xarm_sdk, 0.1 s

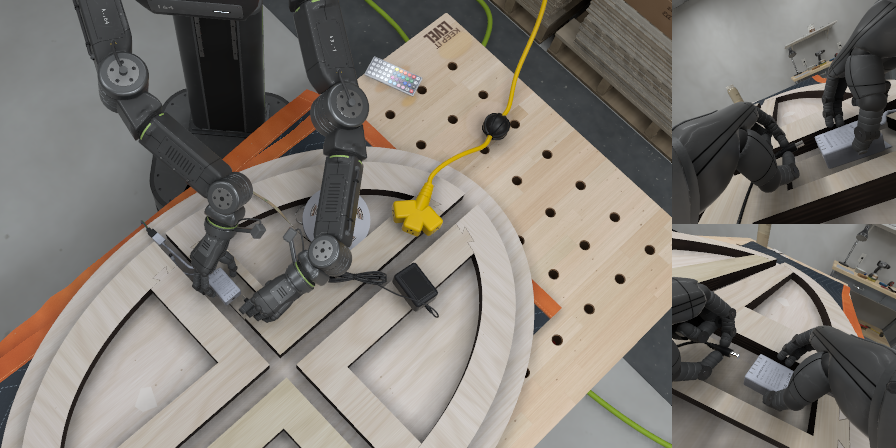R 673 102 62, 25 25 -93, 72 -69 1, 44, tips 13 11 105, 20 68 105, 5 68 106, -8 34 56, -18 32 50. L 722 159 65, 10 -53 -84, -74 52 -42, 2, tips 15 -26 91, 17 -44 91, 5 -38 54, -9 -35 48, -18 -35 44. Camera 1196 257 1643, -39 4 -92, -5 100 6
right.set_servo_cartesian([673.0, 102.2, 62.1, 179.7, -21.0, 46.1])
right.set_gripper_position(463)
right.move_thumb(12.7, 11.2, 104.7)
right.move_index(20.0, 67.7, 105.4)
right.move_middle(4.9, 67.8, 105.7)
right.move_ring(-8.3, 33.7, 55.8)
right.move_little(-17.8, 32.3, 49.7)
left.set_servo_cartesian([722.2, 158.7, 65.4, -153.3, -19.9, -135.0])
left.set_gripper_position(24)
left.move_thumb(14.8, -25.8, 90.9)
left.move_index(16.6, -43.7, 91.3)
left.move_middle(5.4, -37.6, 53.9)
left.move_ring(-8.5, -35.5, 48.2)
left.move_little(-18.2, -34.8, 43.7)

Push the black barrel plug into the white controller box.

right.set_servo_cartesian([673.1, 101.6, 59.0, 180.0, -20.5, 45.5])
right.set_gripper_position(466)
right.move_thumb(12.9, 10.6, 104.7)
right.move_index(19.9, 67.4, 105.4)
right.move_middle(5.1, 67.5, 105.2)
right.move_ring(-8.3, 33.8, 56.0)
right.move_little(-17.3, 32.4, 49.1)
left.set_servo_cartesian([722.1, 158.5, 65.5, -153.3, -19.9, -135.1])
left.set_gripper_position(0)
left.move_thumb(15.0, -29.6, 89.1)
left.move_index(17.0, -39.6, 88.6)
left.move_middle(5.4, -37.6, 53.5)
left.move_ring(-8.7, -36.0, 47.9)
left.move_little(-17.8, -34.8, 43.5)
